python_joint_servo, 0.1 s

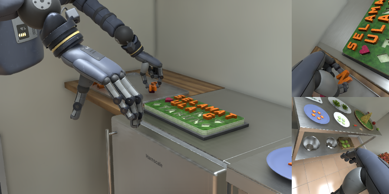R joints -5 104 2 122 76 -49 43, 472 -386 252, 0 0 -100, 100 0 0, 96, tips 15 -12 123, 21 106 124, 4 106 125, -13 107 122, -28 104 102. L joints 75 98 -109 122 31 -41 73, 389 463 70, 0 0 -100, -95 -31 0, 12, tips 15 -28 124, 15 -66 125, 7 -44 70, -10 -41 62, -21 -40 56. Torso joints 770. Base. Camera 696 -1068 510, -20 93 -30, 98 21 -2
right.servo_j([-0.096, 1.821, 0.031, 2.123, 1.321, -0.861, 0.746])
right.gripper.move(0.096)
right.move_thumb(0.015, -0.012, 0.123)
right.move_index(0.021, 0.106, 0.124)
right.move_middle(0.004, 0.106, 0.125)
right.move_ring(-0.013, 0.107, 0.122)
right.move_little(-0.028, 0.104, 0.102)
left.servo_j([1.317, 1.716, -1.905, 2.133, 0.546, -0.718, 1.274])
left.gripper.move(0.012)
left.move_thumb(0.015, -0.028, 0.124)
left.move_index(0.015, -0.066, 0.125)
left.move_middle(0.007, -0.044, 0.070)
left.move_ring(-0.010, -0.041, 0.062)
left.move_little(-0.021, -0.040, 0.056)
torso.move(0.770)
base.move(0.000, 0.000, 0.000)

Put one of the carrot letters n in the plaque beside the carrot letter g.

right.servo_j([-0.093, 1.820, 0.030, 2.123, 1.321, -0.861, 0.746])
left.servo_j([1.321, 1.647, -1.836, 2.114, 0.673, -0.699, 1.084])
left.gripper.move(0.000)
left.move_thumb(0.016, -0.036, 0.122)
left.move_index(0.016, -0.058, 0.124)
left.move_middle(0.007, -0.044, 0.067)
left.move_ring(-0.010, -0.041, 0.059)
left.move_little(-0.021, -0.040, 0.054)
